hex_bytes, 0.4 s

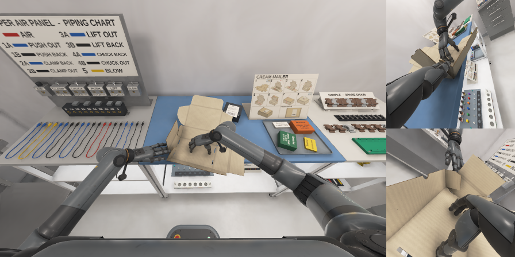R 40 637 392, -5 100 -2, -98 -4 20, 86, tips 16 -7 123, 28 96 125, 6 95 125, -17 97 121. L -206 621 317, 14 98 12, -82 18 -55, 27, tips 58 -103 74, 34 -145 93, 6 -148 107, -22 -144 97. Base. Head 0 49. Camera 1515, 0 75 66, 100 0 0

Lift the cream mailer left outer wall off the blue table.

7F87EE7DB68F7F180F3F180982B8038008008008007EF7F480080080084381080380C80D7C4B4A8008008007FF81F81F8007E97CF800800800800800800800800
